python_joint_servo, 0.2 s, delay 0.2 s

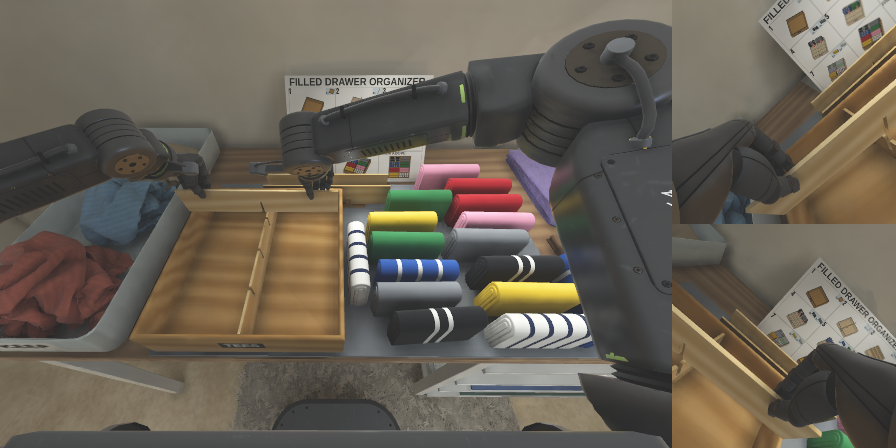R joints 111 8 -112 98 69 -70 96, 528 55 174, 0 0 -100, 100 -1 0, 0, tips 12 31 105, 17 43 106, 3 44 105, -11 44 103, -23 42 92. L joints 97 69 -96 115 64 -64 52, 530 286 174, 0 0 -100, -100 1 0, 1, tips 12 -31 105, 18 -44 105, 3 -45 105, -11 -44 102, -24 -42 92. Torso joints 678. Base. Head 0 50. Camera 130 2 548, 64 0 -77, 0 -100 0
right.servo_j([1.932, 0.148, -1.947, 1.702, 1.211, -1.216, 1.680])
right.gripper.move(0.000)
right.move_thumb(0.012, 0.031, 0.105)
right.move_index(0.017, 0.043, 0.106)
right.move_middle(0.003, 0.044, 0.105)
right.move_ring(-0.011, 0.044, 0.103)
right.move_little(-0.023, 0.042, 0.092)
left.servo_j([1.692, 1.204, -1.683, 2.005, 1.116, -1.117, 0.910])
left.gripper.move(0.001)
left.move_thumb(0.012, -0.031, 0.105)
left.move_index(0.018, -0.044, 0.105)
left.move_middle(0.003, -0.045, 0.105)
left.move_ring(-0.011, -0.044, 0.102)
left.move_little(-0.024, -0.042, 0.092)
torso.move(0.678)
base.move(0.000, 0.000, 0.000)
head.move(0.001, 0.879)

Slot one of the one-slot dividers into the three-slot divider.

right.servo_j([1.885, 0.140, -1.948, 1.648, 1.250, -1.199, 1.626])
right.move_thumb(0.014, 0.050, 0.098)
right.move_index(0.017, 0.036, 0.103)
right.move_middle(0.003, 0.041, 0.104)
right.move_ring(-0.011, 0.041, 0.102)
right.move_little(-0.023, 0.042, 0.091)
left.servo_j([1.664, 1.170, -1.699, 1.947, 1.152, -1.113, 0.882])
left.gripper.move(0.000)
left.move_thumb(0.013, -0.048, 0.098)
left.move_index(0.017, -0.038, 0.102)
left.move_middle(0.003, -0.043, 0.104)
left.move_ring(-0.010, -0.040, 0.101)
left.move_little(-0.022, -0.041, 0.091)
